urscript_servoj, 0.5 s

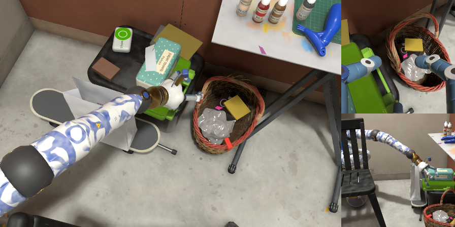R joints 37 82 20 42 -82 16 -172, 761 -439 371, 62 -49 -62, -78 -48 -40, 85, tips 0 -36 146, 31 18 147, -69 40 147. Torso joints 89. Camera 263 -457 1241, 42 6 -91, 26 -96 6
servoj([0.6453, 1.4300, 0.3475, 0.7261, -1.4247, 0.2724, -2.9946])
rq_move(102)
set_thumb([0.000, -0.036, 0.146])
set_index([0.031, 0.018, 0.147])
set_middle([-0.069, 0.040, 0.147])
set_torso([0.089])

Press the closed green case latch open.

servoj([0.6602, 1.1752, 0.3142, 0.9886, -1.4249, 0.2860, -2.9158])
rq_move(13)
set_thumb([0.000, -0.077, 0.147])
set_index([0.068, 0.039, 0.147])
set_middle([-0.068, 0.039, 0.147])
